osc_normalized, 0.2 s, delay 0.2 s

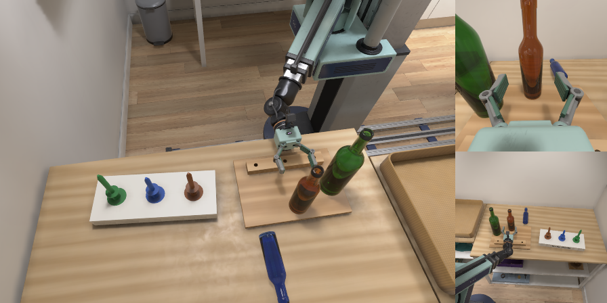R 313 572 130, -4 100 0, 100 4 0, 86. Camera 571 931 854, -7 -52 -85, -99 15 -1

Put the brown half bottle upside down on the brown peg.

[-0.007, 0.183, -0.024, 0.000, 0.000, 0.000, -0.79]
